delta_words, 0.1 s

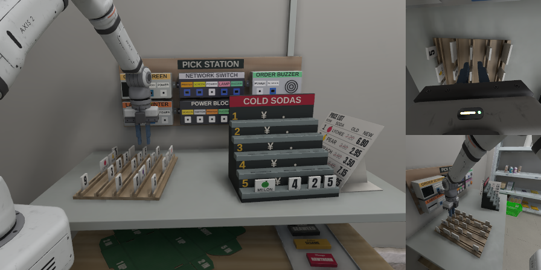R -213 250 932, -1 100 9, 100 0 6, 19. Camera 337, 0 24 97, 100 1 0

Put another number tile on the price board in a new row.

R left 8 down 4 away 20 cw 6
